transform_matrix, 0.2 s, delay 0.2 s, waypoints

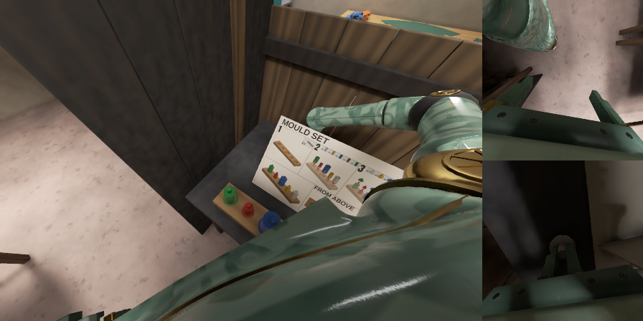R 392 -494 26, 0 1 -100, -41 91 1, 14. L 171 327 65, 0 0 -100, 1 100 0, 110. Base. Head -28 55. Camera 115 -33 627, 50 -26 -82, -46 -89 0
right matrix: -0.910 -0.414 0.004 0.392 -0.414 0.910 0.011 -0.494 -0.008 0.008 -1.000 0.026; gripper: 0.014
left matrix: -1.000 0.008 -0.001 0.171 0.008 1.000 -0.004 0.327 0.001 -0.004 -1.000 0.065; gripper: 0.110
base: 0.000 0.000 0.000
head: -0.483 0.964

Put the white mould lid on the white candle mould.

right matrix: -0.907 -0.421 0.009 0.392 -0.421 0.907 0.008 -0.503 -0.011 0.004 -1.000 0.138; gripper: 0.000
left matrix: -1.000 0.000 -0.001 0.171 0.000 1.000 0.000 0.327 0.001 0.000 -1.000 0.065
base: 0.000 0.000 0.001
